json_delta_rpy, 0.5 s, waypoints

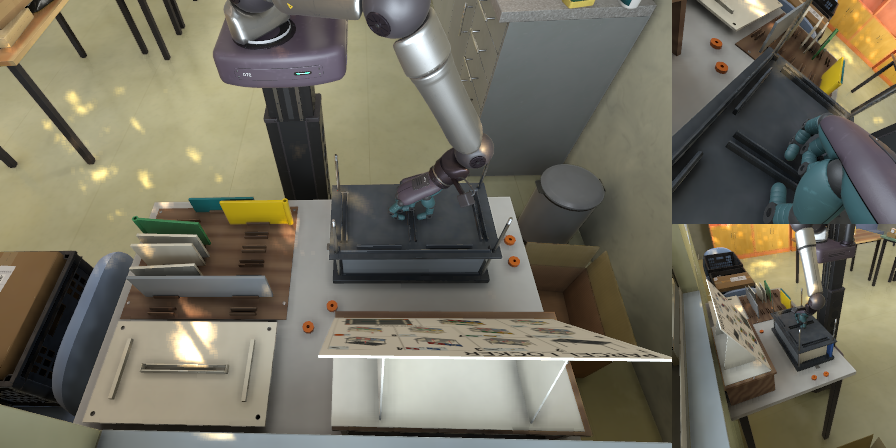R 317 330 124, 3 0 -100, 3 -100 0, 16, tips 18 25 108, 17 68 109, 6 45 66, -10 43 57, -22 41 51. Base. Camera 885 210 917, -57 -7 -82, -3 100 -6

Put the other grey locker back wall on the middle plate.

{"arm": {"position": {"x": 0.1, "y": 0.0, "z": 37.3}, "grip": 0.15, "thumb": {"thumb_x": -0.2, "thumb_y": 1.6, "thumb_z": -1.3}, "index": {"index_x": 0.1, "index_y": -0.3, "index_z": -0.7}, "middle": {"middle_x": 0.0, "middle_y": -0.3, "middle_z": 7.1}, "ring": {"ring_x": 0.1, "ring_y": -1.7, "ring_z": 7.4}, "little": {"little_x": 0.8, "little_y": -2.1, "little_z": 8.0}}, "base": {"forward": -0.1, "left": 0.1, "turn_left": 0.0}}
